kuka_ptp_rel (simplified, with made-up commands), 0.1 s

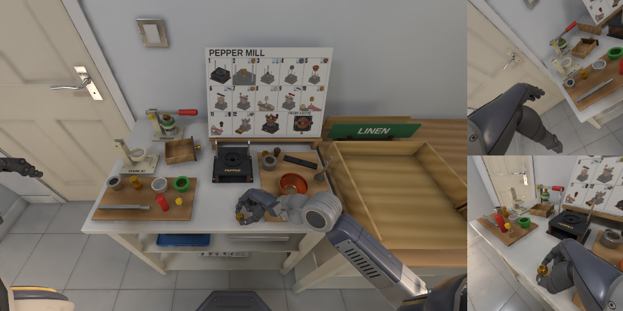R joints 80 36 -110 119 50 -54 31, 356 -20 29, -21 57 -80, 94 35 0, 9, tips 16 29 124, 15 63 125, 6 44 67, -10 40 59, -21 40 54. L joints -81 -59 137 108 74 -103 -12, 328 479 197, 0 0 -100, -100 0 0, 96, tips 15 12 123, 21 -106 124, 4 -106 125, -13 -107 122, -28 -104 102. Torso joints 560. Base. Head 0 49. Camera 110 1 579, 66 0 -75, 0 -100 0

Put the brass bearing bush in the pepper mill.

R: PTP_REL {A1 -4.05, A2 -0.63, A3 2.37, A4 1.18, A5 -4.98, A6 -3.72, A7 2.38}
R: GRIP(0.0)
R: SET_middle({middle_x 0.1, middle_y 0.1, middle_z -1.8})
R: SET_little({little_x -0.3, little_y 0.9, little_z -1.3})
